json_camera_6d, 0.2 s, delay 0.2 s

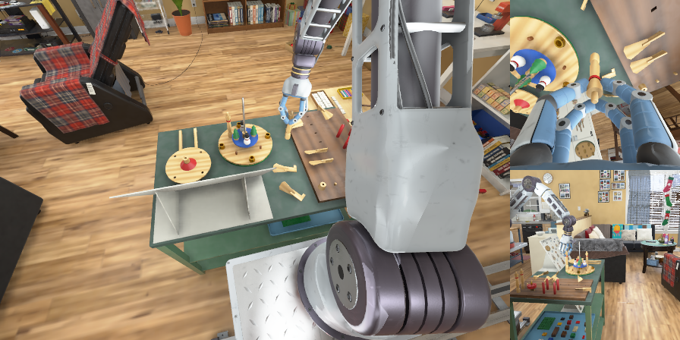R 131 -192 749, -9 75 66, 93 29 -20, 13, tips 18 -15 146, 18 15 146, -18 5 146, -18 -5 146. Base. Camera 703, 0 -57 -82
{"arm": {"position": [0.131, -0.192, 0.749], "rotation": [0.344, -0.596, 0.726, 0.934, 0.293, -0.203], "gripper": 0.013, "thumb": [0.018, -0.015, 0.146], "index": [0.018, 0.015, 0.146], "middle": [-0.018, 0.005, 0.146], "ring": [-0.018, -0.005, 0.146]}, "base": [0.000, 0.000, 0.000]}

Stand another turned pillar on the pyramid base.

{"arm": {"position": [0.040, -0.247, 0.785], "rotation": [-0.229, -0.630, 0.742, 0.972, -0.191, 0.138], "gripper": 0.001, "thumb": [0.018, -0.004, 0.142], "index": [0.018, 0.000, 0.140], "middle": [-0.018, -0.010, 0.139], "ring": [-0.018, 0.010, 0.139]}, "base": [0.000, 0.000, 0.000]}
